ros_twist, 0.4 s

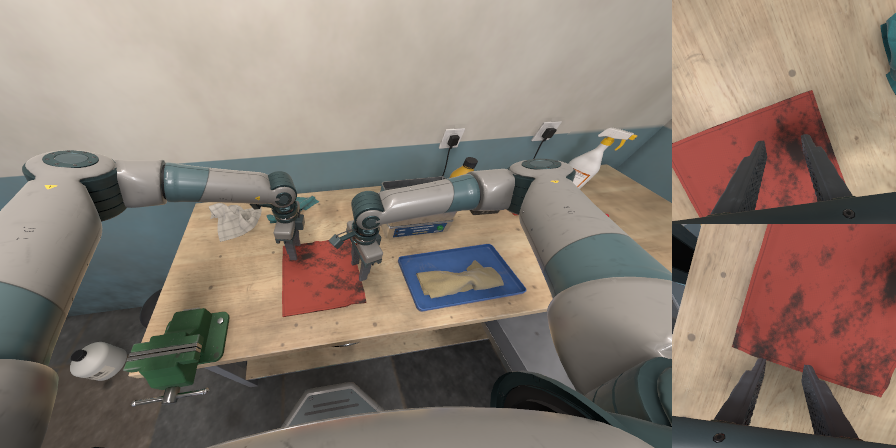R 483 -134 963, -1 0 -100, 98 21 0, 48. L 584 63 967, 1 0 -100, 98 -21 1, 46. Base. Head -8 48. Camera 135 -12 1583, 66 -9 -75, -14 -99 0

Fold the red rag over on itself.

right_twist: {linear: {x: 0.077, y: 0.014, z: -0.010}, angular: {x: 0.00, y: 0.00, z: -0.38}}
right_gripper: {position: 0.048}
left_twist: {linear: {x: -0.107, y: 0.074, z: -0.016}, angular: {x: 0.00, y: 0.00, z: 0.38}}
left_gripper: {position: 0.046}
cmd_vel: {linear: {x: 0.000, y: 0.000}, angular: {z: 0.000}}
head: {pan: 0.00, tilt: 0.00}
